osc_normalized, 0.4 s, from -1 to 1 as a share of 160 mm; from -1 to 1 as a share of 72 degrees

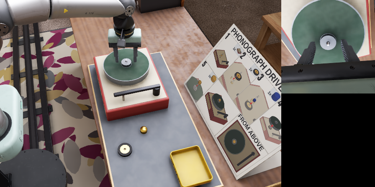R 584 58 933, 0 0 -100, -97 25 0, 56. Base. Camera 433 -662 1628, 17 61 -78, 96 -28 0

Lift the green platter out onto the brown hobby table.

[0.000, 0.002, -0.076, 0.000, 0.000, 0.000, -0.02, 0.000, 0.000, 0.000]
